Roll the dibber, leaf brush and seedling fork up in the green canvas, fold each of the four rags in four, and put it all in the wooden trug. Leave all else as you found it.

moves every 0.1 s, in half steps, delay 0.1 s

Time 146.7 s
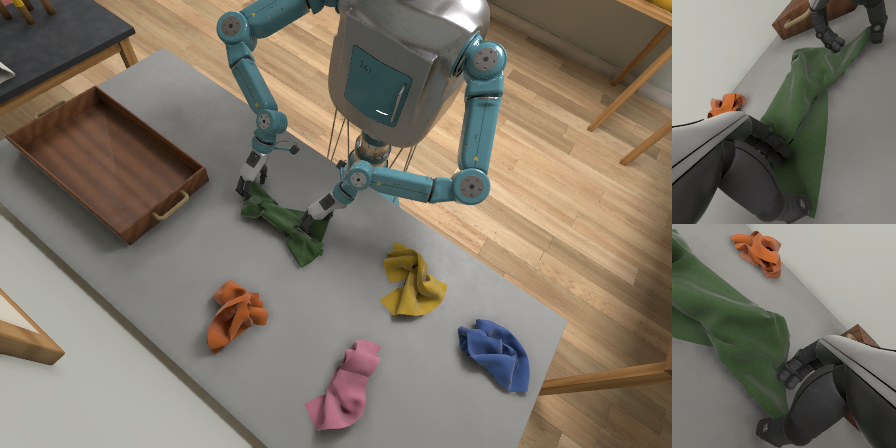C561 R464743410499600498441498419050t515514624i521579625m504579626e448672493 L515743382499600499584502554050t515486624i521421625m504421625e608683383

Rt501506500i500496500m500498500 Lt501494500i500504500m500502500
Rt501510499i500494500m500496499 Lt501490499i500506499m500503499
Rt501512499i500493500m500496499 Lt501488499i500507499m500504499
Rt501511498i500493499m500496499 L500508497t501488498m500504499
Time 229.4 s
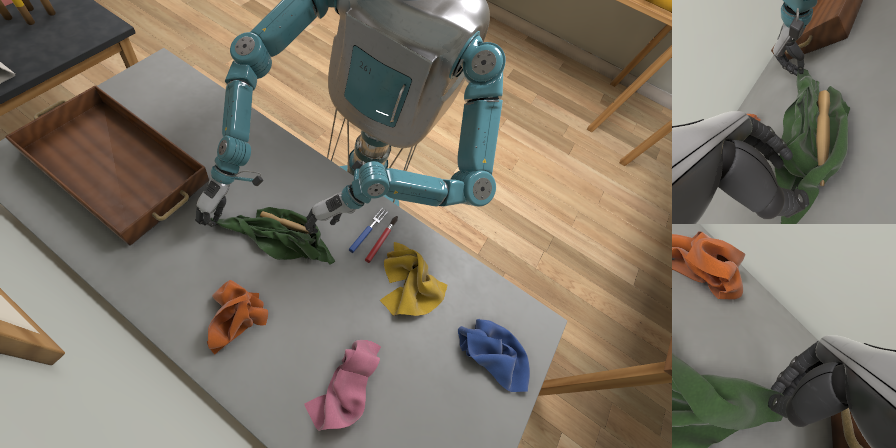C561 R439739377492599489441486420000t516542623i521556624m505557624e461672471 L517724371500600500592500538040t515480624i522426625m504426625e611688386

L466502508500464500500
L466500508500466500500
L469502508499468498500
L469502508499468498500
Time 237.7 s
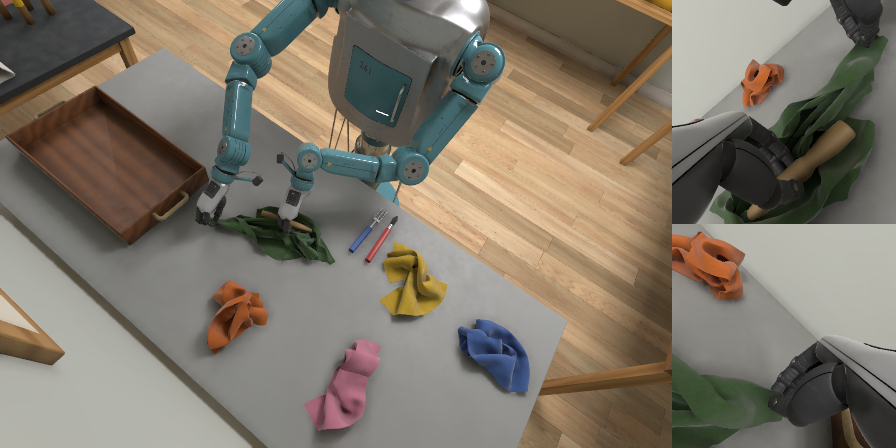C561 R439739377492599489441486420000t516542623i521556624m505557624e461672471 L492742380500600500532500595016t515469625i521438625m504438625e574696407

L461492512e464468495
L464486512e465466494
L471484514e471470494
L478478514501504502500e482472489
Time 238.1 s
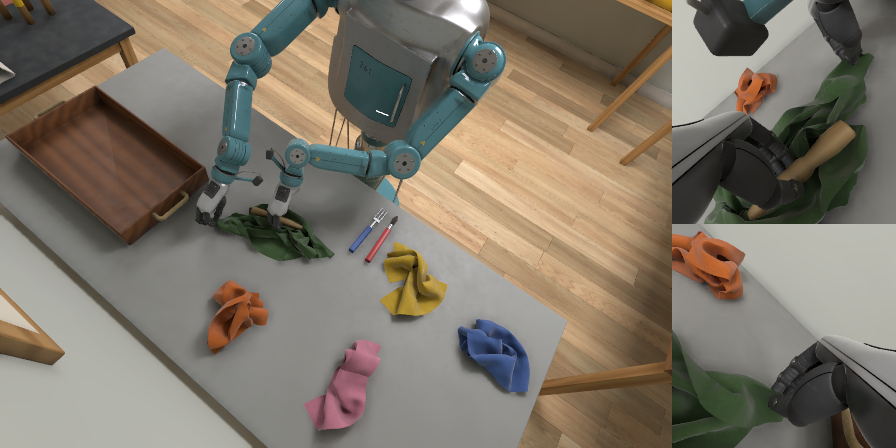C561 R439740377492599489441486420000t516542623i521556624m505557624e461673471 L484740383500600500532500595016t515469625i521438625m504437626e566690407

L485474516501508502500e491476482
L490468517500510500500e498476477
L498466517502510499500e501478474
L502466516502508499500e504476472
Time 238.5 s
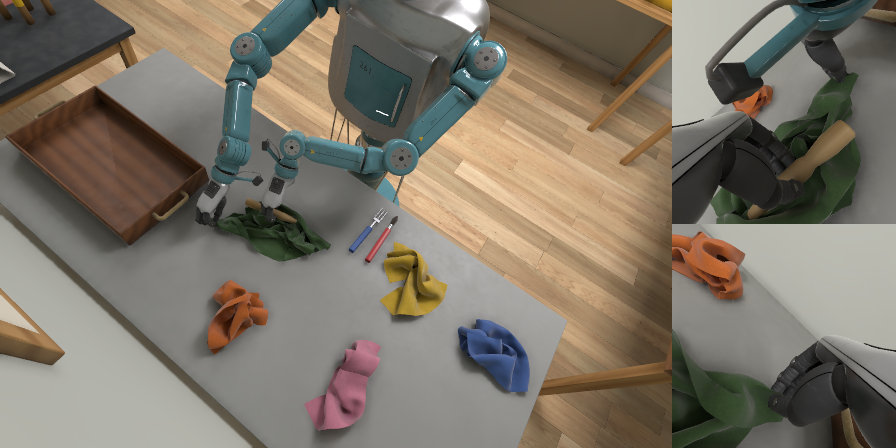C561 R439740377492599489442486420000t516542623i521556624m505557624e461672471 L481735386500600500536500593016t515469625i521438625m504437626e564685404

L506470515502508499500e505478474
L504482509e502484483
hold
hold
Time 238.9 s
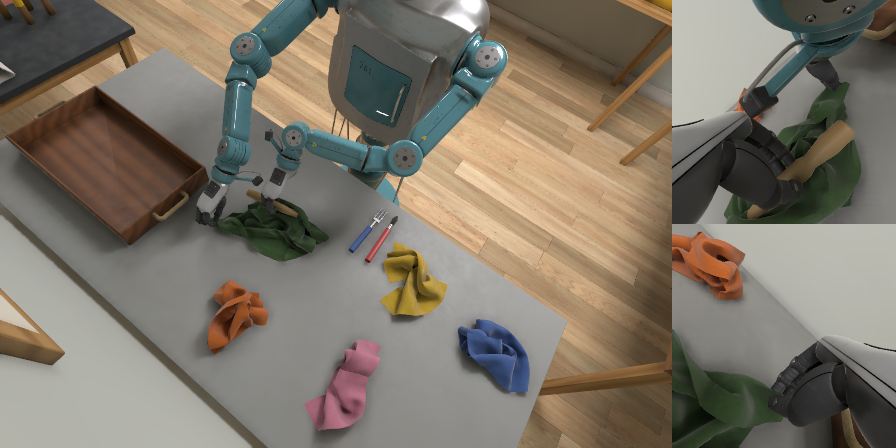C561 R439739377492599489441486420000t516542623i521556624m505557624e460672471 L482729389500600500541500591016t515469625i521438625m504437626e564680399

hold
L507498500500508500500t502486496i500510497
L513496500500514500500t501488497i500508498
L517498500500520500500t501489497m500504498
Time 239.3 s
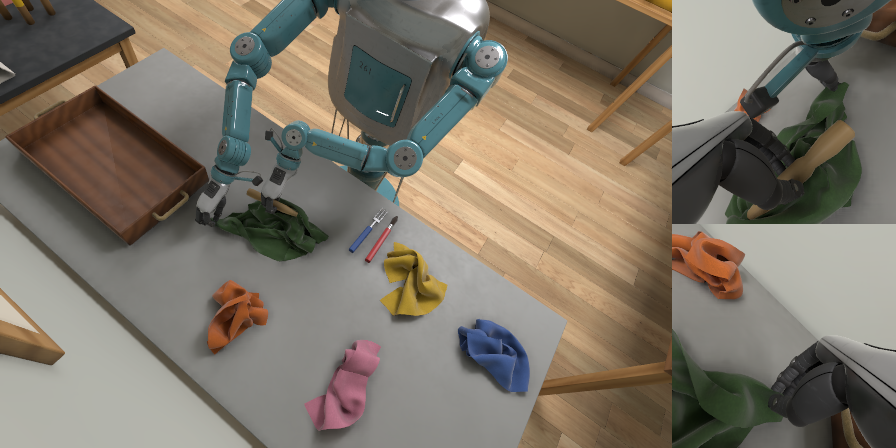C561 R439740377492599489441486420000t516542623i521556624m505557624e460672471 L482729389500600501543499590016t515469625i521438625m504437626e565680398

L517498500501522502500t501490497i499507498
L522496499500524500500t501491498m500503499
L522496499500524500500i499506498
L523496500500526500500t501491498
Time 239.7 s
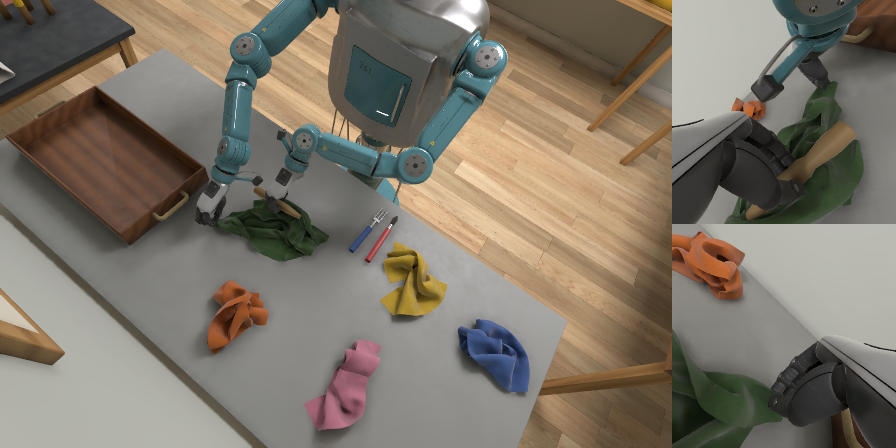C561 R439740377492599489441486420000t516542623i521556624m505557624e460673471 L486728389500600501556500583017t515470625i521438626m504438625e572681393

L524496499500528500500
L526496498500530500500t501491498
L526496498500530500500
L527498500500532500500t501492498i500505499m500502499
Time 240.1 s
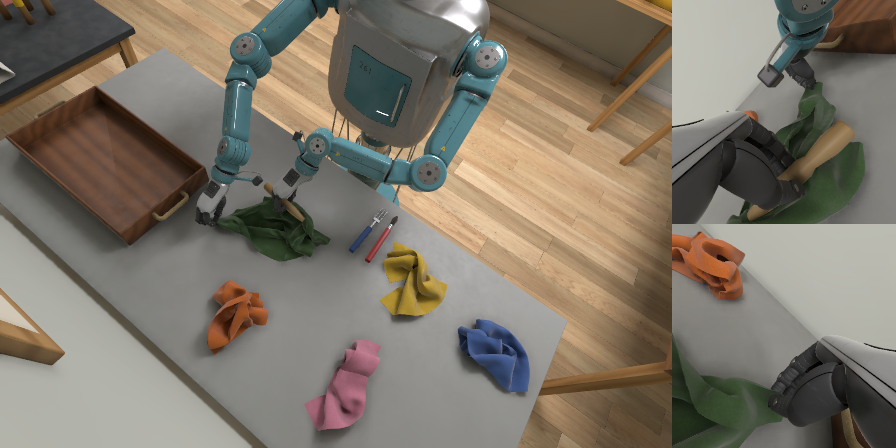C561 R439740377492599489441486420000t516542623i521556624m505557624e460672471 L491728389500600500571500570017t515470625i521438626m504438625e580681388

L527498500500534500500e542486473
L529498498500534500500
L528496497500534500500
L529498498502536499500
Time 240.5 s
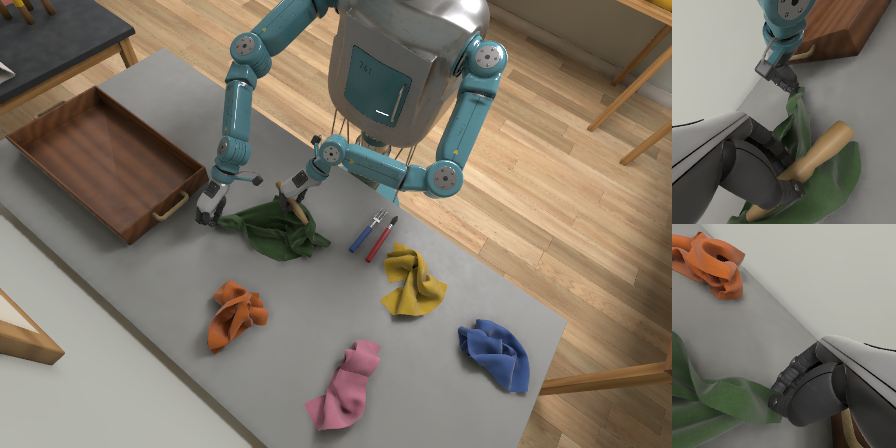C561 R439739377492599489442486420000t516542623i521556624m505557624e460672471 L496727389500600500586500551017t515470625i521437626m504437625e589679383

L529498498502538499500
L529500498501538502500
L529500498501536502500
L529500498500536500500
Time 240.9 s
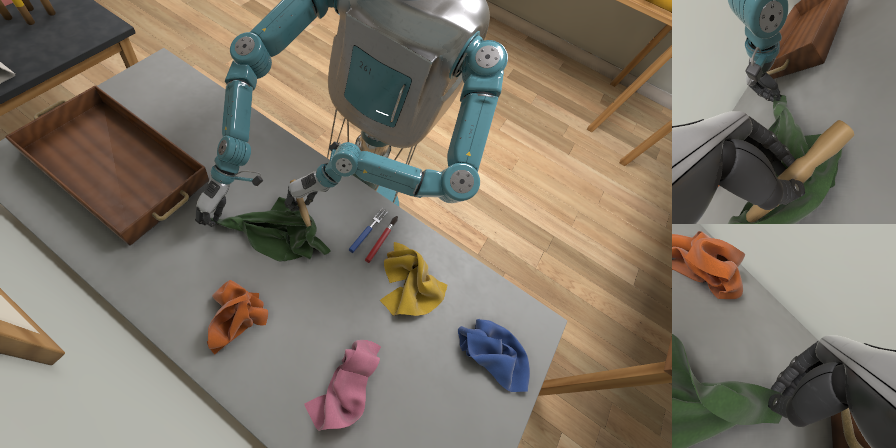C561 R439740377492599489441486420000t516542623i521556624m505557623e460672471 L502727389500600500596500527017t515470625i521437626m504437625e598676379

L529500498502538499500
L528500497502538499500
L528500497500538500500t499492498i500507498
L528500497500536500500e519478488
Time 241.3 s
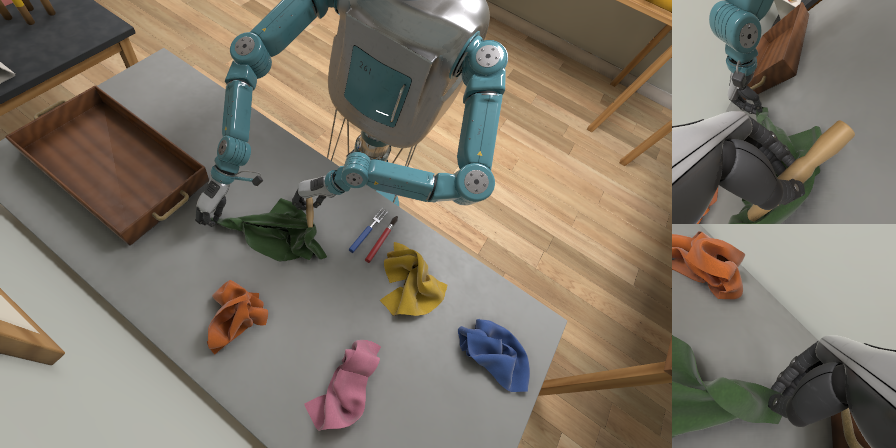C561 R439740377492599489441486420000t516542623i521556624m505557623e460672471 L508727388500600500600500500017t515470625i521437626m504437625e604673377

L526500498500536500500e516480491
L525500496500534500500e512486493
L523500498500534500500e510490497
L523502498500534500500
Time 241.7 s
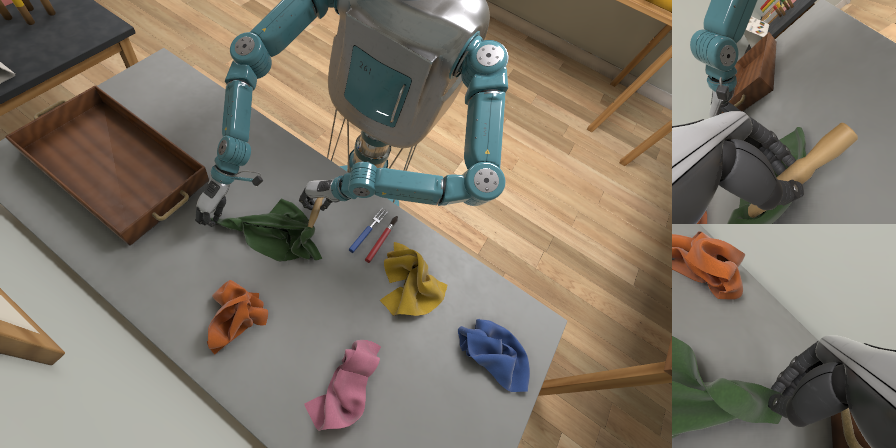C561 R439740377492599489441486420000t516542623i521556624m505557623e460673471 L514727388499600500597501475017t514470625i521438626m504437625e608669375

L522502499500532500500t501492498i500506498
L522502499500530500500
L520502497500528500500
L519502498500528500500t502492498
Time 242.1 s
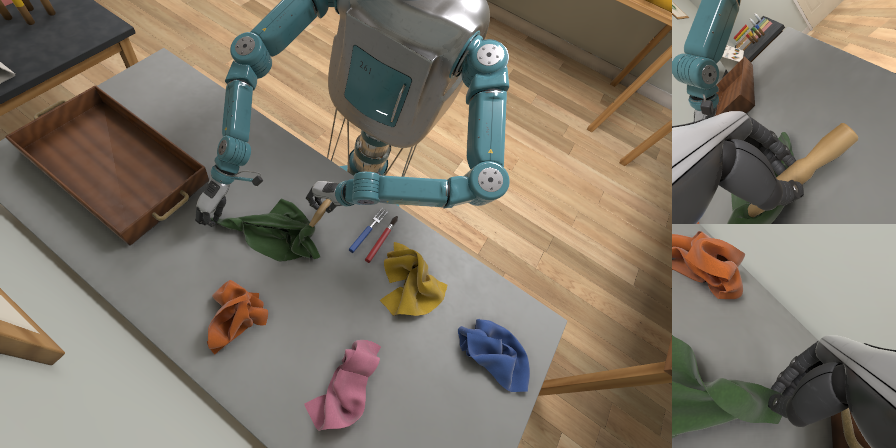C561 R439740377492599489441486420000t516542623i521556624m505557623e461672471 L518727387499600500588501453017t514470625i522438626m504437625e609668375

L519502498500526497500
L516502498499524498500
L513502498500522500500
L514502499500520500500
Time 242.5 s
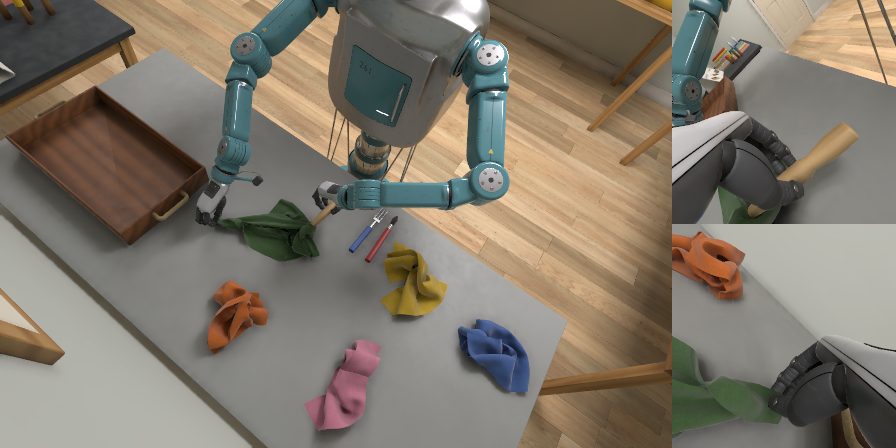C561 R439740377492599489441486420000t516542623i521556624m505557623e461672471 L522728387500600500578500437017t514470625i522438626m504437625e609669375

L513502500500518500500
L507502500500512500500
hold
hold
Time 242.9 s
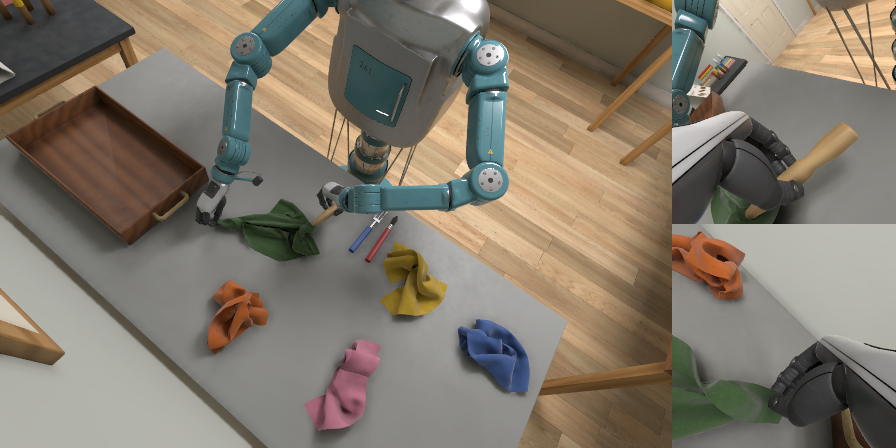C561 R439740377492599489441486420000t516542623i521556624m505557623e461672471 L525728387499600500569501428017t514470625i522438626m504437625e609669375

hold
hold
L508500501t502490497i499506498
L514502502499504498500t502486496i499509497m500504499
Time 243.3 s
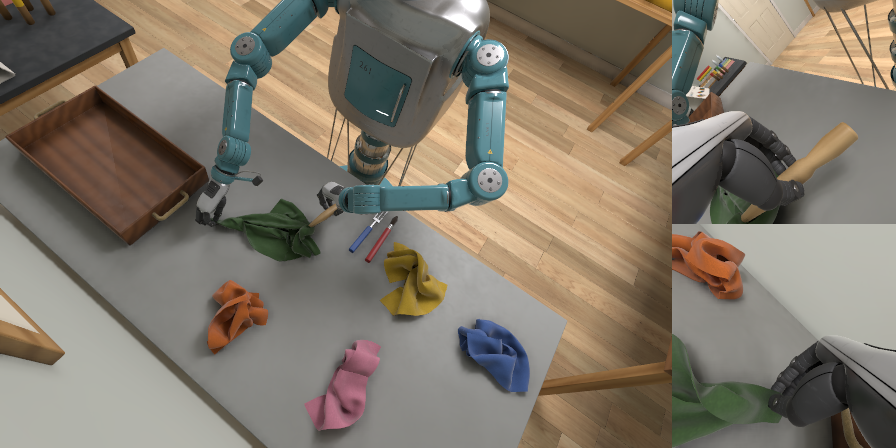C561 R439740377492599489441486420000t516542623i521556624m505557623e461672471 L525728387499600500569501428017t514470625i522438626m504437625e609669375

L520502503499506498500t503484496i499510497m500505499
L522502503500506500500i499511497
L525502504500506500500
L528502504502508499500
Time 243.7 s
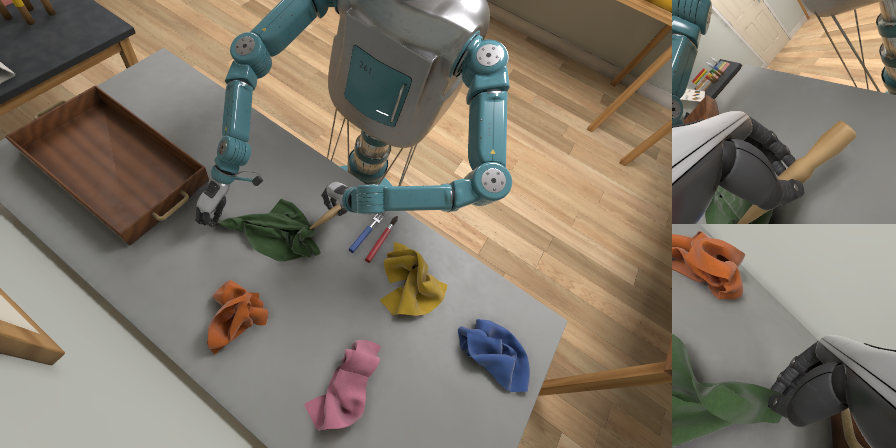C561 R439740377492599489441486420000t516542623i521556624m505557623e461672471 L528729387500600500567500426016t515469625i521438626m504437626e612669375

L531504504502510499500
L529504506500510500500
L529504506500508500500
L531504504500508500500
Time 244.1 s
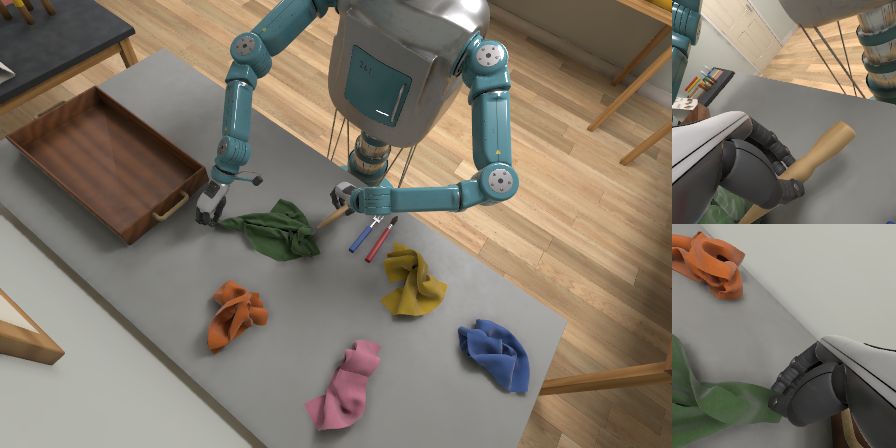C561 R439740377492599489441486420000t516542623i521556624m505557623e461672471 L534729389500600500562500421016t515469625i521438626m504438626e616669375

L531502504500508497500
L528502504499508498500e519490498
L526502505500508500500
L524502505500508500500
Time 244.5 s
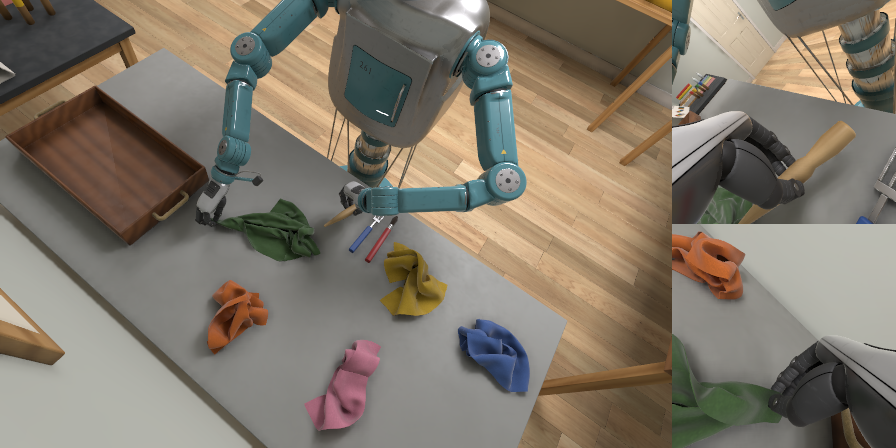C561 R439740377492599489442486420000t516542623i521556624m505557623e461672471 L540730390501600500557499418016t515469625i521438626m504438626e620668375

L521502504502506499500
L517502502502506499500t501484495
L511502502
hold
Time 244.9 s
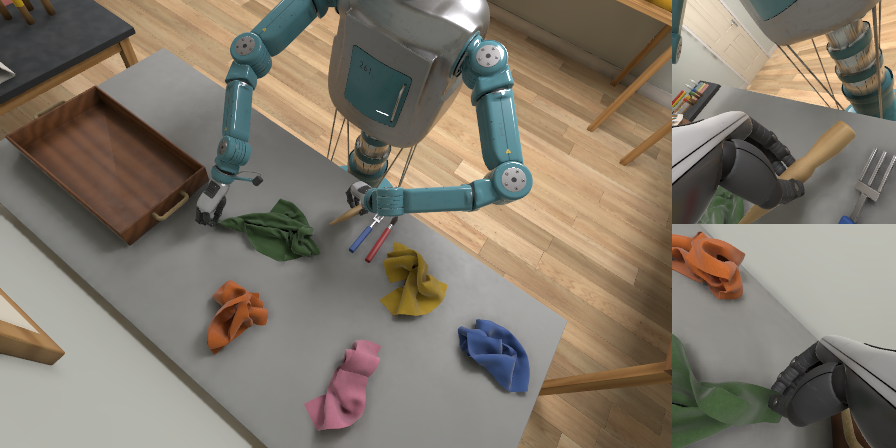C561 R439740377492599489441486420000t516542623i521556624m505557623e461672471 L545730390501600500553500415016t515469625i521438626m504438626e623667376

hold
hold
L498506497498490501500
L498514494498482501500
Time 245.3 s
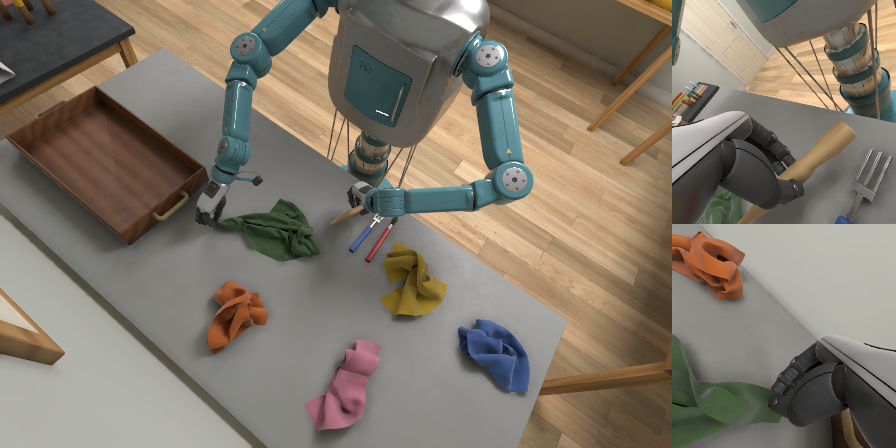C561 R439740377492599489441486420000t516542623i521556624m505557623e461672471 L545731390501600500553500415016t514469625i521438626m504438626e624667376

L500522493500474500500
L498526494500470500500
L497526492498468501500
L497524492498470501500
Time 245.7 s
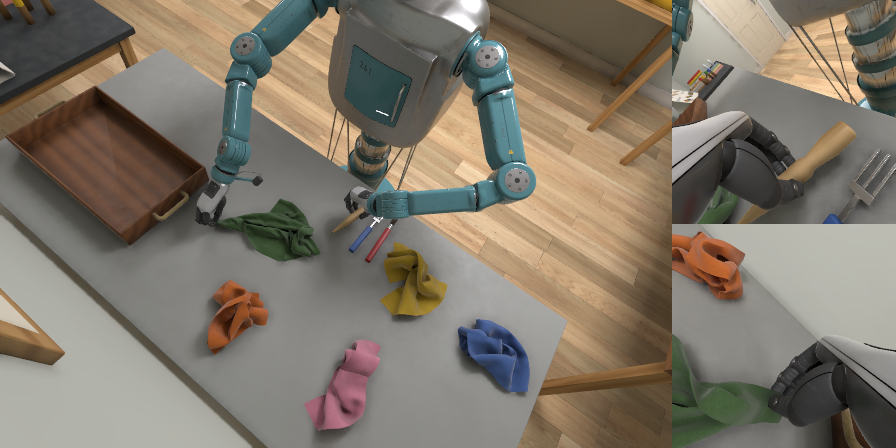C561 R439740377492599489441486420000t516542623i521556624m505557623e461672471 L545735389500600500569500427016t514469625i521438626m504438626e626669377

L498522491500474500500
L498520494500478500500
L499512498500486500500
hold
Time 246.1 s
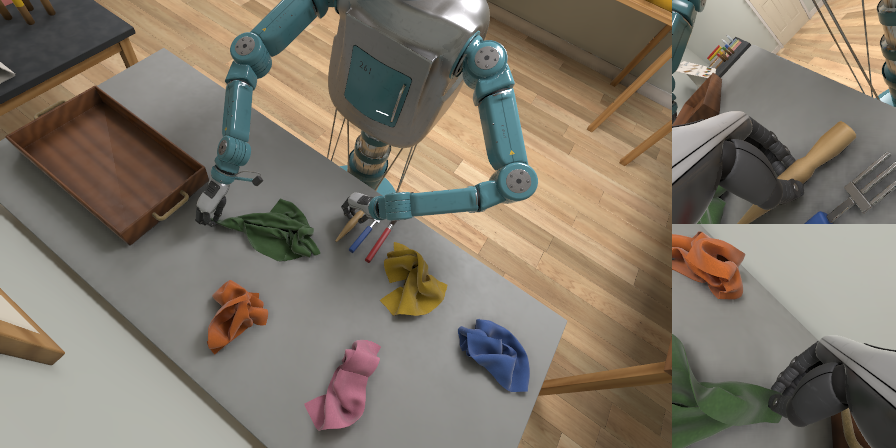C561 R439740377492599489441486420000t516542623i521556624m505557623e461672471 L544740387500600500580499441016t514469625i521438626m504438626e629670378

hold
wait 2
L502504499
L502508499
L500508500
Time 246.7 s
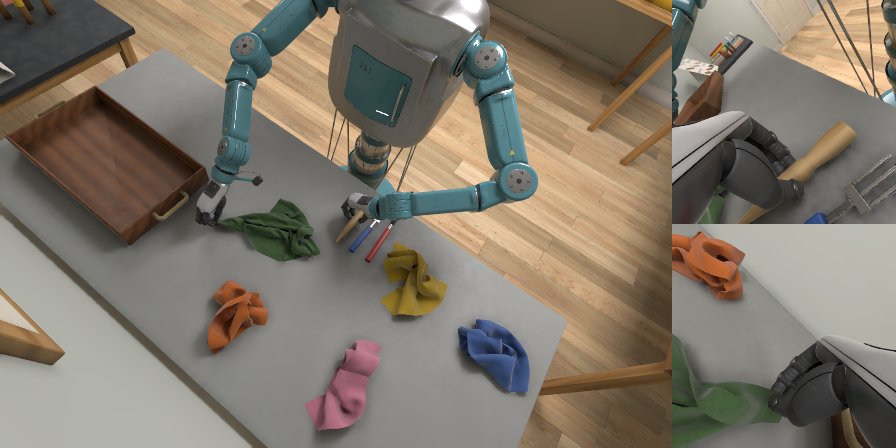C561 R439740377492599489441486420000t516542623i521556624m505557623e461672471 L545740388500600500581499441016t514469625i521438626m504438626e629670378

L498508501
L500510500
L500510500
L500500500
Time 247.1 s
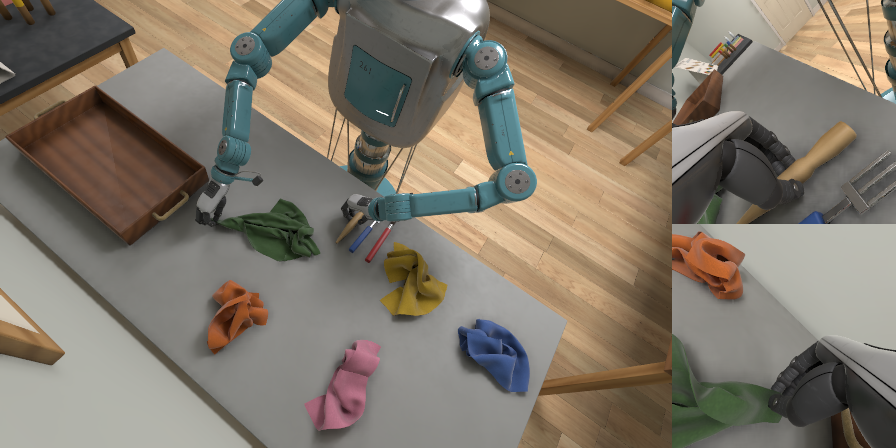C561 R439739377492599489441486420000t516542623i521556624m505557623e461672471 L544742388500600500581500441016t514469625i521438626m504438626e629671379

hold
L500500500
hold
hold
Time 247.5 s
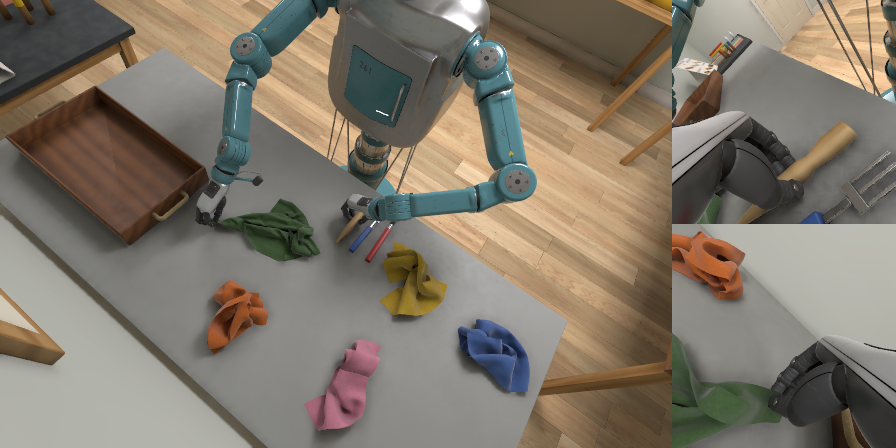C561 R439740377492599489441486420000t516542623i521556624m505557623e461672471 L544741388500600500581499441016t514469625i521438626m504438626e629671379

hold
Lt501491498i500506498m500503499
Lt500499500i500501500m500501500
Lt500501500i500499500m500499500
Lt500501500i500498500m500498500
Lt500502500i500498500m500497500
Lt500502500i500497500m500497500
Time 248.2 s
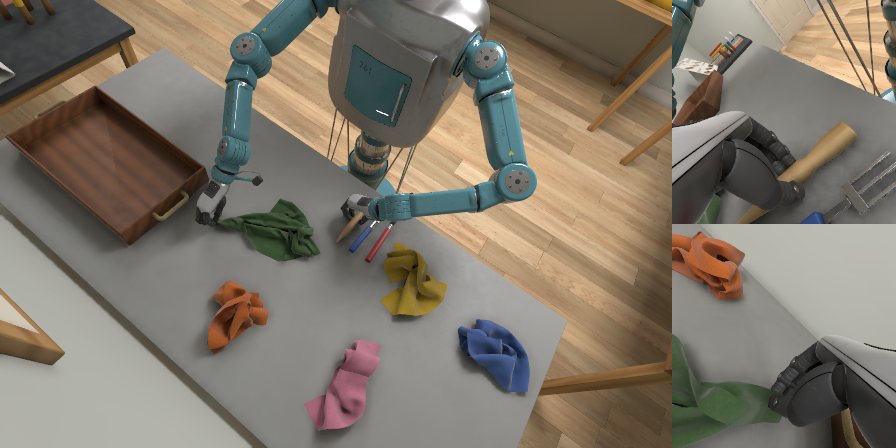C561 R439739377492599489441486420000t516542623i521556624m505557623e461672471 L544741388500600500581499441020t514472625i521437626m504437626e629671379

Lt500507499i500492499m500493499
Lt501506499
hold
Lt501501500i500498500
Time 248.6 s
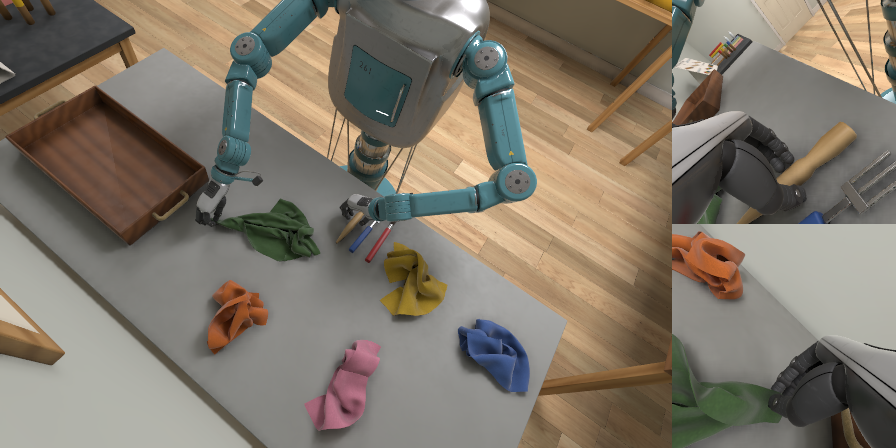C561 R439740377492599489441486420000t516542623i521556624m505557623e461672471 L545741388500600500581499441031t514477624i521430625m504431625e629671379

hold
hold
L500478500
L502454499t500503500i500498500m500497500
L500444497498496501500t500508500i500492500m500491500
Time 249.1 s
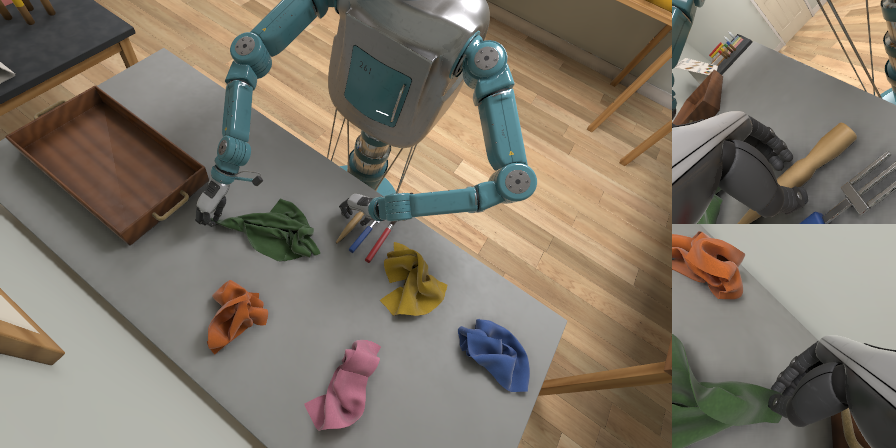C561 R439740377492599489441486420000t516542623i521556624m505557623e461672471 L544740388500600500581499441034t515478624i521428625m504429625e629671378

L499446496500490500500t500509500i500492500
L495450494501482502500
L494452492501474502500
L492452489500470500500i500499500
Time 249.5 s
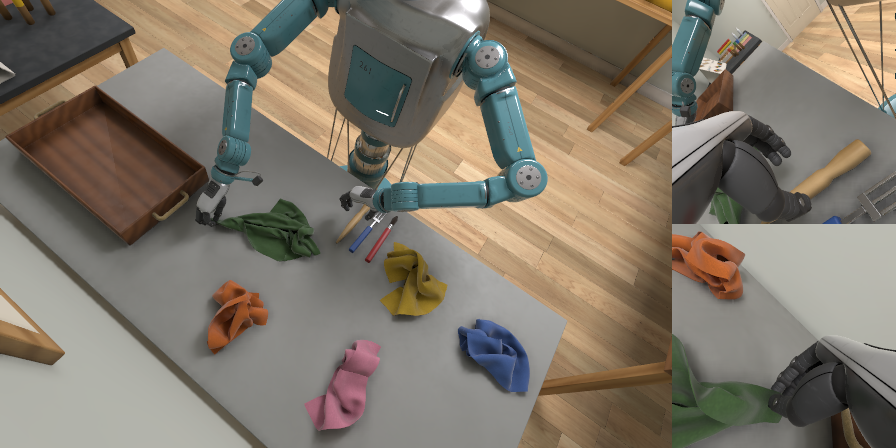C561 R439740377492599489441486420000t516542623i521556624m505557623e461672471 L544729387500600499585500447050t515486624i521421625m504420625e633666378

L491454484502466499500
L488456481500466500500
L486458478501466502500
L484462472501466502500
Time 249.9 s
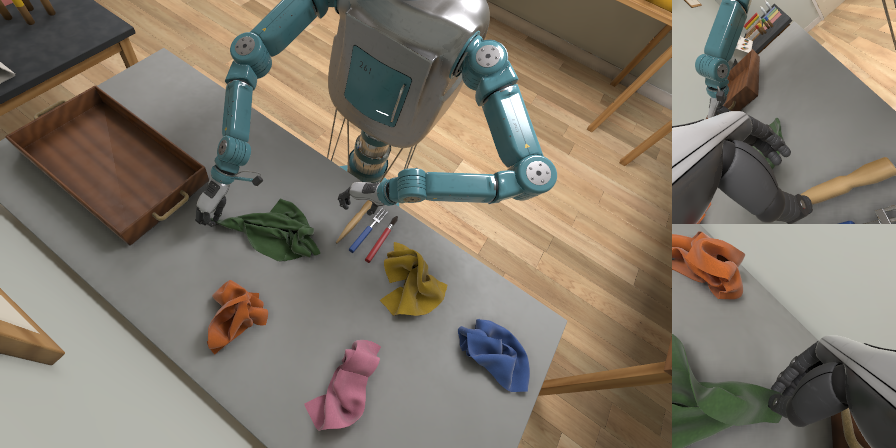C561 R439740377492599489441486420000t516542623i521556624m505557623e461672471 L542719384500600499595500468052t515487624i521420625m504420625e635662377

L483466470500466500500
L482472469500468500500
L480478467500470500500e487488492
L480486467500472500500
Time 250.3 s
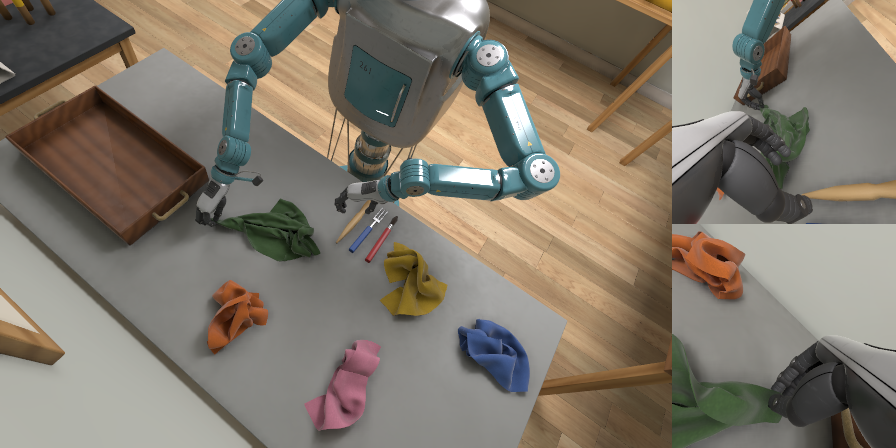C561 R439740377492599489441486420000t516542623i521556624m505557623e461672471 L539712378500600500600500492052t515487624i521420625m504420625e634660376

L482490469500474500500
L484494472500478500500
L486496475500482500500
L491498484498488501500
